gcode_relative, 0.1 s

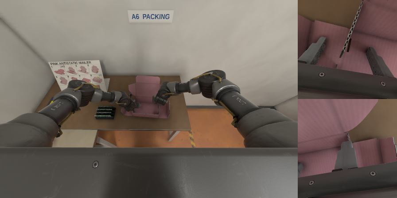R 568 -86 888, 50 -4 -87, -8 -100 0, 0. L 555 127 818, 48 -4 -88, -7 -100 0, 84. Base. Head 0 58. Camera 114 -1 1619, 53 0 -85, 0 -100 0

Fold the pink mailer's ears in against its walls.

T1 G91 G1 X-4.8 Y0.6 Z-2.0 A-0.1 B-0.4 C-0.2 S0.0
T2 G91 G1 X0.8 Y0.3 Z1.4 A-0.2 B-0.7 C-0.2 S84.5
